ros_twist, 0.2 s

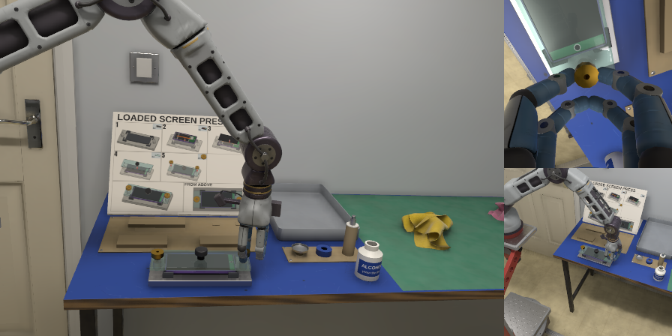R 380 -625 58, 11 -4 -99, 95 -29 11, 20, tips 18 -20 147, 18 17 146, -18 6 143, -18 -5 143. Base. Camera -488 -453 540, 94 -17 -31, -15 -99 8

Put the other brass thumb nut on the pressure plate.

twist: {linear: {x: -0.033, y: 0.017, z: -0.001}, angular: {x: 0.03, y: 0.02, z: -1.83}}
gripper: {position: 0.005}
thumb: {thumb_x: 0.000, thumb_y: 0.000, thumb_z: 0.000}
index: {index_x: 0.000, index_y: 0.000, index_z: 0.000}
middle: {middle_x: 0.000, middle_y: 0.000, middle_z: 0.000}
ring: {ring_x: 0.000, ring_y: 0.000, ring_z: 0.000}
cmd_vel: {linear: {x: 0.000, y: 0.000}, angular: {z: 0.00}}
